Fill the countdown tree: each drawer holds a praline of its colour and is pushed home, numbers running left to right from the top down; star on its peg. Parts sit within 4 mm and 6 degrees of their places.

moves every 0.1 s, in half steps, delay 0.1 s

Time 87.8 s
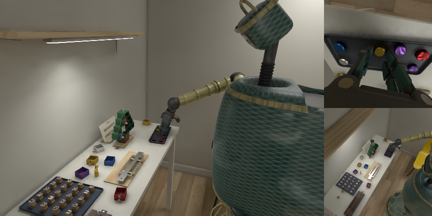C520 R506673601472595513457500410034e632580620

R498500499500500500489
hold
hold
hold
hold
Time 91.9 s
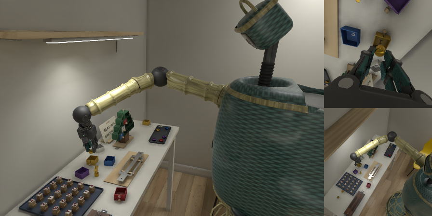C520 R407657511504595530401500515025e498566559

hold
R500502500
R498516506500502500500
R499530512500504500500
R499536512501504498500e497526500
R498532506
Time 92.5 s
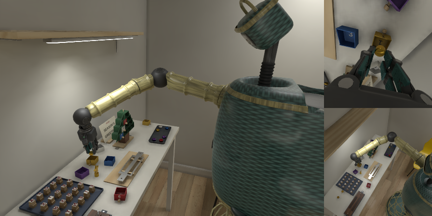C520 R406662513505595530401500517025e497569559

R499526502
R500516500
R501510498
R500508500
hold
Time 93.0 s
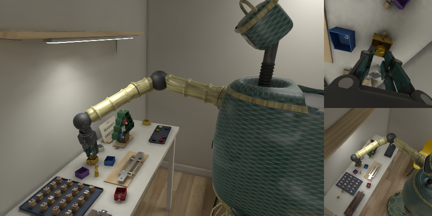C520 R406667513506595531401500517025e496572559

R501500498499500502503
R501498498
R500500500500500500530
hold
hold
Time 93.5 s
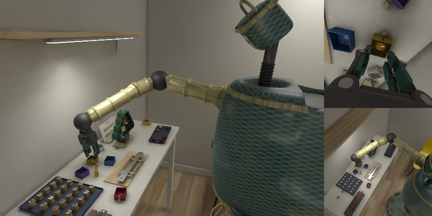C520 R406668513505595530401500517058e497572559

hold
hold
hold
R497510480
R496522459e482518474
R493526450e480526470
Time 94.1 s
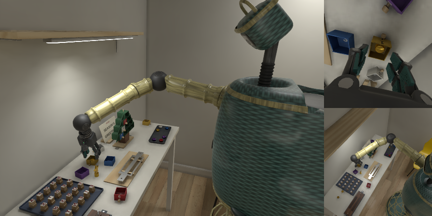C520 R406671508506595530401500517057e495573556

R493524454
R496518466
R498514476
R498508486
R499504492
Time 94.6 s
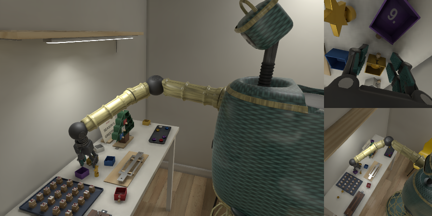C520 R405675501505595531401500517058e491577550

R499500494
hold
R500500500500500500485
R500500500
hold
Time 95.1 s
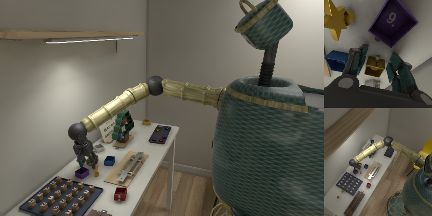C520 R404675500505595530401500517047e491577549

hold
hold
hold
R502476501
R504452501500498500500e507474510
R516426505500492500500e518458526
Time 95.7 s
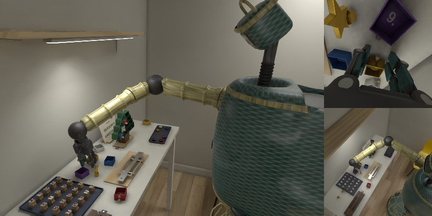C520 R405670500505595530401500516046e492574551

R533416513500486500500e526444538
R550418521500480500500e540436553
R567432524501474498500e548444562
R572448528501470498500e553456566
R572464528500470497500e554466564
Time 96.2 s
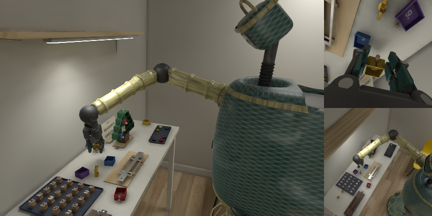C520 R419651505497595531400499495046e503559566

R570476526500470497500e554474561
R570478526501470498500e554474557
R572482528500470497500e559478558
R568482532500470497500e560482556
R563482536501470498500e563484556
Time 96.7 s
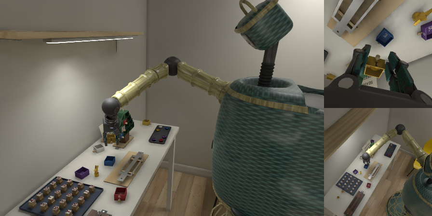C520 R440644514489595529407500464046e519552582

R559482538500470500500e567486557
R558482540498470499500e572492558
R555482543501470498500e573492553
R550482546501470498500e573492549
R545480550501470498500e578496550
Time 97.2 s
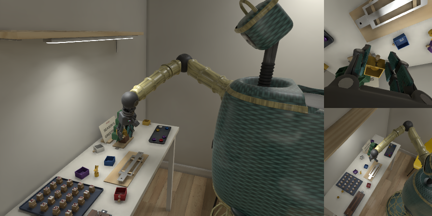C520 R454640525481595525419500441046e539550597

R543480553501470498500e580498547
R541482555500470500500e586504546
R537482556500470500500e587508544
R532482560500472500500e588508540
R530482559501472498500e584510535
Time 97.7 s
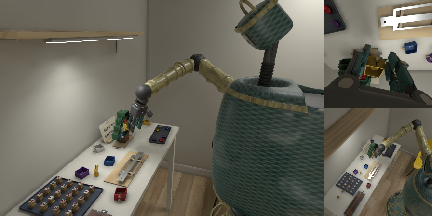C520 R464635540475595519439499421046e563551609

R529484558501474498500e581516532
R526482555500474500500
R521484554500474500500
R517486551501476498500
R511486549501478498500
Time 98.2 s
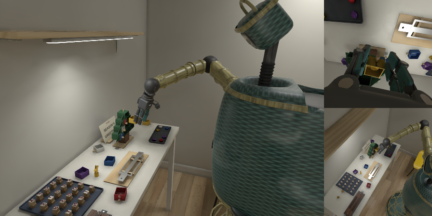C520 R471630555471595512461500408046e583554616

R501488538500484500500
R495492529500490500500e522514507
R491496518502494501500
R487498510502496501500
R488496506
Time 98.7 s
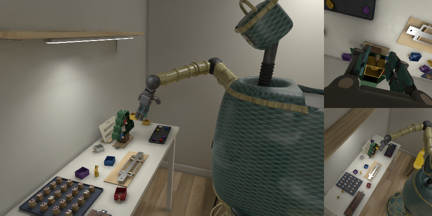C520 R470629563470595509470500404046e589557618

R490498503
R494500501500500500500
R498500499
hold
hold
hold
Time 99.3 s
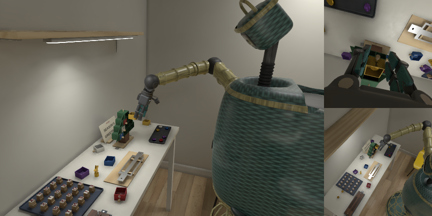C520 R468629563470595509471500404046e588556618

R489500501
R476500504
R474500505
R479500504
R488498503
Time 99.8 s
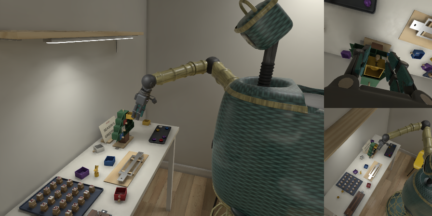C520 R463629564470595509471500404046e584555617

R493498502
hold
R498500499
hold
hold
R489500501
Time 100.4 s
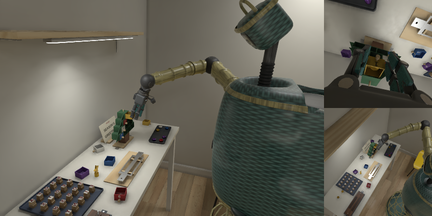C520 R462629565470595509471500404046e583555617

R476500504
R470500507
R472500506e486504499
R481500505
R486500505
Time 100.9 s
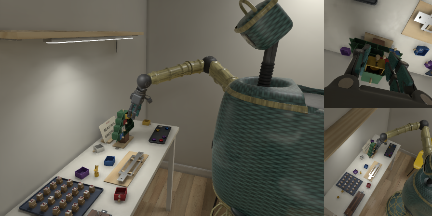C520 R456629567470595509471500404046e578555615

hold
R498498499499500502510
R501498498499500502509
hold
hold
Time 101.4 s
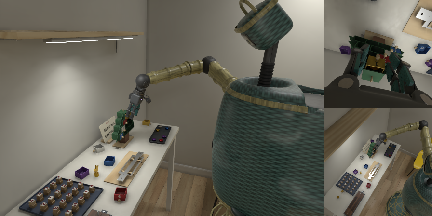C520 R455629567470595508471499404056e578555615

R501502498
R515508494
R529516489501500498500
R531518489
R527514491
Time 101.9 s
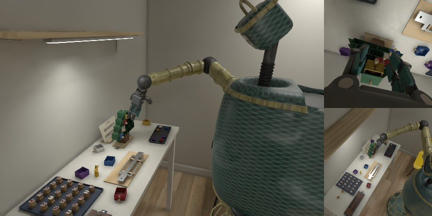C520 R459631566470595509471500404056e581556616

R515508494
hold
hold
R498500499500500500460
R501500498500500500460
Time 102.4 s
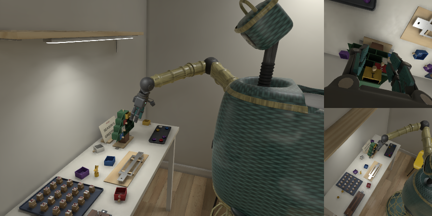C520 R462633565470595509471500404056e582556617

R501498498500500500460
R500498500500500500469
hold
hold
R496500499
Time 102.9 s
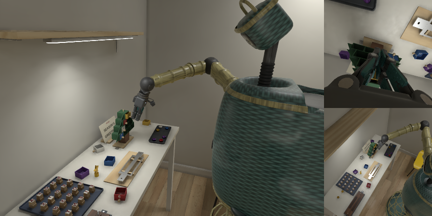C520 R462633565470595509471500404003e582556617

R483500502e488502499
R479500504e482504497
R481500505e487502497
R485498503
R489498501
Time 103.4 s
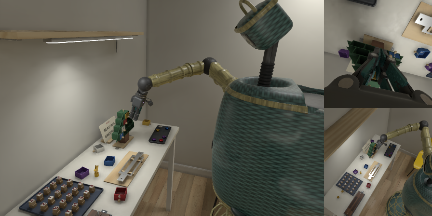C520 R458633566470595509471500404003e579557616

hold
hold
R497500500
hold
hold
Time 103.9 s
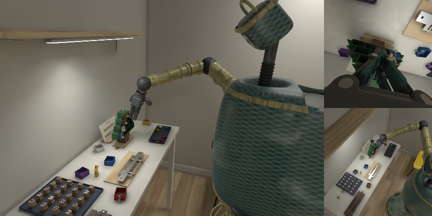C520 R457633566470595509471500404000e578556616

R517502498
R540504498
R562514518
R571524539500500500531e583532521
R570534559e591542520
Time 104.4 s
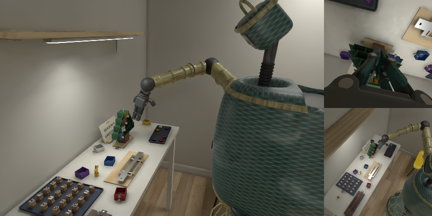C520 R467635569470595509471500404003e591560619

R561538572e589542516
R553538579
R549538581
R546540581
R545544583501502498500
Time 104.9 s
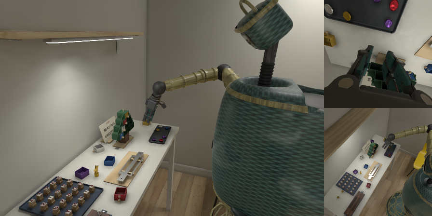C520 R483647592470595508471499404034e613570621

R543546581
R540550579
R538554569
R530554559
R521548539e521520499
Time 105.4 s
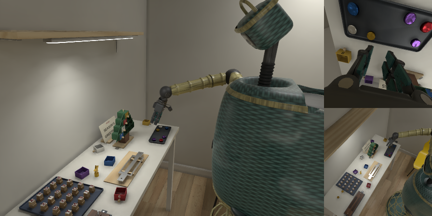C520 R493660610471595509470499405034e626577621

R513538523e513518500
R505528509
R502518501
R500512497
R498508499
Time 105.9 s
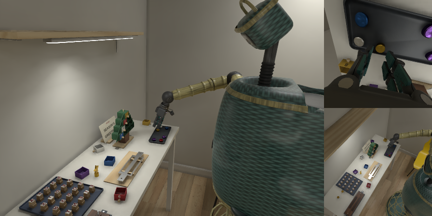C520 R496668615471595509470500405034e627579621

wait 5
R500498497
hold
hold
hold
R497508500
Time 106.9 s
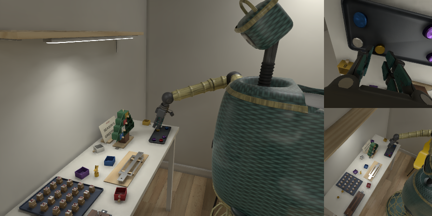C520 R495669615471595509470500405034e627579621

R494516501
R494516498
R496510499
R497508500
R498506499
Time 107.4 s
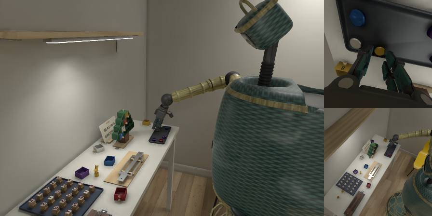C520 R494673615471595509470500405034e624579621

hold
hold
R500498500500500500489
hold
hold
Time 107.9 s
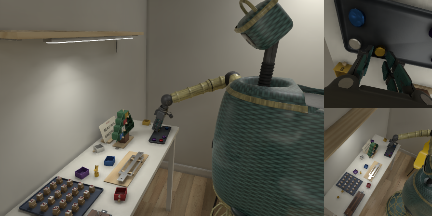C520 R494673615471595509470500405026e624579621

hold
hold
hold
R500480497
R497458500
R491436511
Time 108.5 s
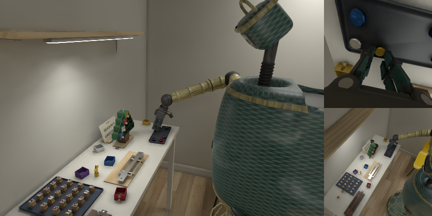C520 R494669615471595509470500405025e625579621

R483426525
R467434546
R454450563
R448472574
R445486579e442488503
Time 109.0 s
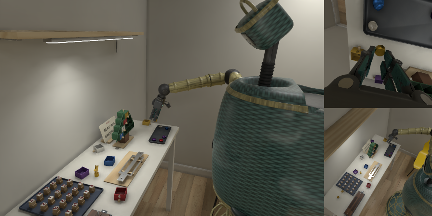C520 R486655627471595509470499405025e618574621

R449498572e448496503
R457502563
R467504550502498501500
R477506533
R485508519
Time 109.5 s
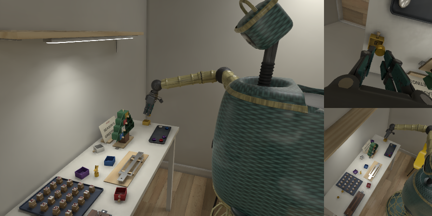C520 R474655645471595508471499404025e606572622

R490510510
R496510505
R500506500
hold
hold
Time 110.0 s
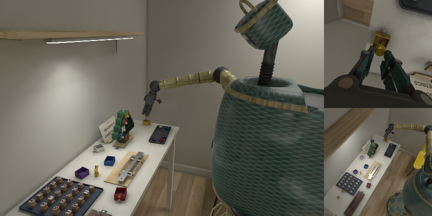C520 R473657647470595509471500404025e604573622

hold
R494516501
R489532501502502501500
R489536501
R493532500
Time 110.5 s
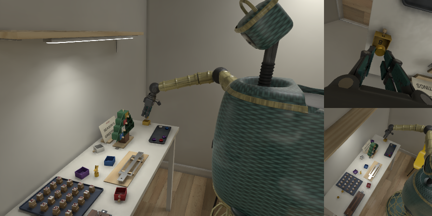C520 R471664647470595509470500405025e601573622

R498524499
R501516498
R501510498
R500506497
R500502497
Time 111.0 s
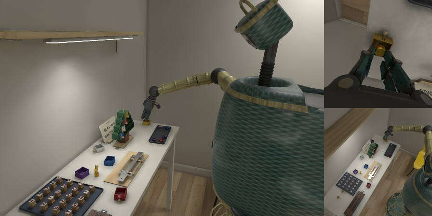C520 R471667647470595509470500405025e600574622

R501500498500500500503
hold
R500498500500500500533
hold
hold
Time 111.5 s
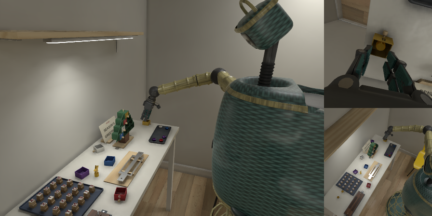C520 R471668648470595509470500405058e600575622

hold
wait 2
R519510492
R538522486e536512502
R547524485e543520503
R542522485
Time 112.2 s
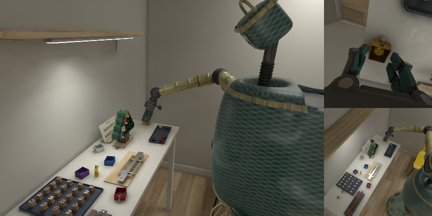C520 R476671646470595509470500405058e606577622

R533520487
R522512491
R515506494
R510502497
R504500498
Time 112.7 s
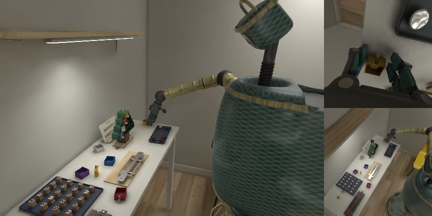C520 R483675644470595509470500405058e612578622

hold
R500498497501500498485
hold
hold
hold
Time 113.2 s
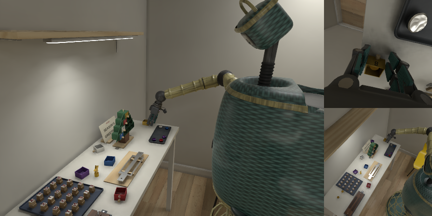C520 R484675643471595510470501405047e612578622

hold
R500500500500500500495
hold
hold
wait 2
R500478497
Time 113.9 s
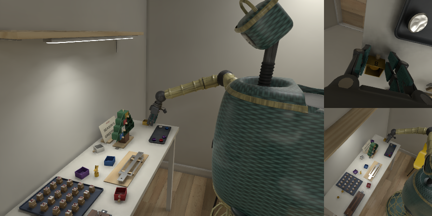C520 R484675644471595510470501405046e612578622

R499452494
R500428480
R502418458
R500426432
R501448410e511496499
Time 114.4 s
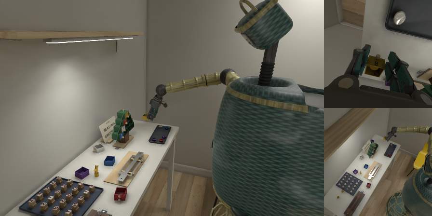C520 R484658635470595510470501405046e617574622

R502474398
R502490393
R497498392497498500500
R494502390
R491504390e469496501
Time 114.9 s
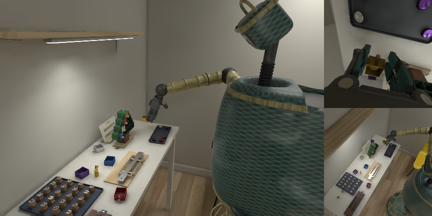C520 R483654607470595510470500404046e616573621

R490504389
R487504392
R482502393
R476500393e434482497
R474502396e426484494
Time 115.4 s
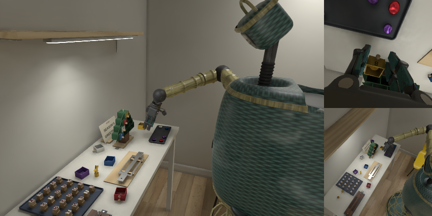C520 R479655578470595509470500404046e601569621

R470502401e419486491
R467502409e414488487
R465502430
R466500456
R473498479
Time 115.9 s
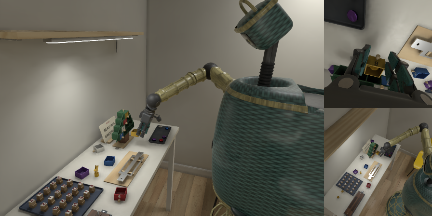C520 R470656556471595509470500404046e581565618

R479498491
R484500498
R489500501
R494500501
R500498500
